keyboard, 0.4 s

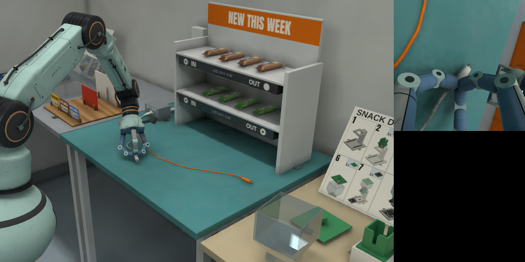R -213 705 1364, 16 78 -61, -74 -31 -59, 2, tips 0 -11 132, 5 3 130, -8 7 132. Base. Camera 726, 0 41 91, 100 -1 0

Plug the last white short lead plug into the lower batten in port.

> r20 x2 thumb 0 1 -1 index -2 -1 -1 middle 1 -1 -1
